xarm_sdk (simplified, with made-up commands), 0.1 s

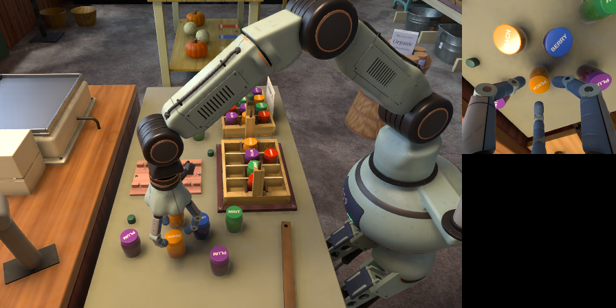R 540 178 80, 0 0 -100, -54 84 0, 51, tips 0 -34 147, 29 17 146, -29 17 146. Base. Camera 436 700 715, -4 -78 -63, -100 4 1
arm.set_servo_cartesian([540.3, 177.7, 79.8, 179.7, 0.1, -147.4])
arm.set_gripper_position(306)
arm.move_thumb(0.0, -33.9, 146.5)
arm.move_index(29.1, 16.6, 146.1)
arm.move_middle(-29.1, 16.6, 146.3)
base.move(0.0, 0.0, 0.0)

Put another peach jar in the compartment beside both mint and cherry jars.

arm.set_servo_cartesian([539.5, 177.1, 64.8, 180.2, 0.1, -147.9])
arm.set_gripper_position(309)
arm.move_thumb(0.0, -33.5, 146.7)
arm.move_index(30.1, 16.8, 146.5)
arm.move_middle(-30.0, 16.8, 146.8)
base.move(0.1, -0.1, 0.0)
